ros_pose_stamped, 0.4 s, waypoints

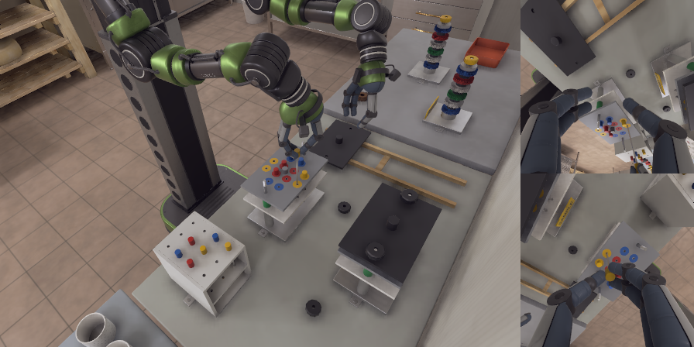R 632 -124 281, -3 -3 -100, -72 -70 4, 2, tips 0 -10 145, 12 10 146, -12 9 146. L 667 85 254, -9 -20 -98, 81 -58 4, 43, tips 0 31 145, 12 -29 147, -12 -29 146. Base. Camera 952 -577 800, -49 48 -73, 77 64 -9
right_pose: {position: {x: 0.6320, y: -0.1239, z: 0.2808}, orientation: {x: 0.921, y: -0.390, z: -0.009, w: 0.020}}
right_gripper: {position: 0.0021}
right_thumb: {thumb_x: 0.0000, thumb_y: -0.0098, thumb_z: 0.1450}
right_index: {index_x: 0.0115, index_y: 0.0101, index_z: 0.1463}
right_middle: {middle_x: -0.0115, middle_y: 0.0088, middle_z: 0.1460}
left_pose: {position: {x: 0.6667, y: 0.0854, z: 0.2539}, orientation: {x: 0.886, y: 0.451, z: -0.086, w: 0.068}}
left_gripper: {position: 0.0432}
left_thumb: {thumb_x: 0.0000, thumb_y: 0.0310, thumb_z: 0.1451}
left_index: {index_x: 0.0115, index_y: -0.0294, index_z: 0.1465}
left_middle: {middle_x: -0.0115, middle_y: -0.0291, middle_z: 0.1461}
base: {forward: 0.0000, left: 0.0000, turn_left: 0.000}

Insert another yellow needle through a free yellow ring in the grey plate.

right_pose: {position: {x: 0.6299, y: -0.1229, z: 0.2295}, orientation: {x: 0.921, y: -0.390, z: 0.000, w: 0.012}}
right_gripper: {position: 0.0000}
right_thumb: {thumb_x: 0.0000, thumb_y: -0.0025, thumb_z: 0.1421}
right_index: {index_x: 0.0115, index_y: 0.0027, index_z: 0.1434}
right_middle: {middle_x: -0.0115, middle_y: 0.0042, middle_z: 0.1442}
left_pose: {position: {x: 0.6666, y: 0.0852, z: 0.2539}, orientation: {x: 0.886, y: 0.451, z: -0.085, w: 0.068}}
left_gripper: {position: 0.0435}
left_thumb: {thumb_x: 0.0000, thumb_y: 0.0312, thumb_z: 0.1451}
left_index: {index_x: 0.0115, index_y: -0.0298, index_z: 0.1466}
left_middle: {middle_x: -0.0115, middle_y: -0.0286, middle_z: 0.1462}
